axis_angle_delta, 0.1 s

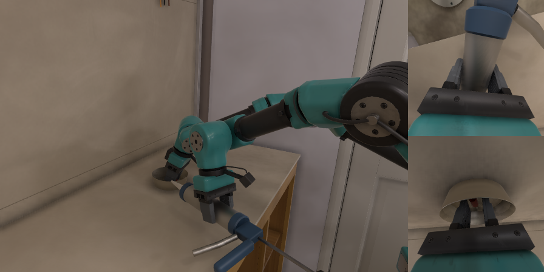R 873 -278 24, 34 -3 -94, 8 100 0, 26. L 663 -21 71, -20 15 -97, 61 79 0, 49. Camera 551 641 480, 22 -93 -30, -97 -24 4

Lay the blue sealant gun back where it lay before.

right position: -0.2 0.0 0.6; rotation: -0.32 -0.91 -0.25 0.1
left position: 0.1 -0.1 0.2; rotation: 0.13 -0.15 0.98 1.5; gripper: 4.0
